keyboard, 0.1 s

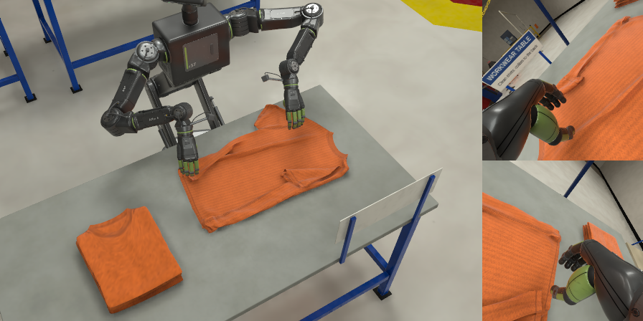R -200 1596 1307, 0 100 -1, 17 -1 -98, 43, tips 15 18 124, 21 76 125, 4 75 125, -13 76 122, -28 78 109. L 181 1599 1542, 2 98 -21, -13 21 97, 46, tips 15 -16 124, 21 -78 125, 4 -77 125, -13 -78 122, -28 -80 109. Base. Camera 1721, -1 77 64, 100 1 0

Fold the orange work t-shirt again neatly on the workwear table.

R> r1 w2 L> r1 w2 B 4 -3 0.0
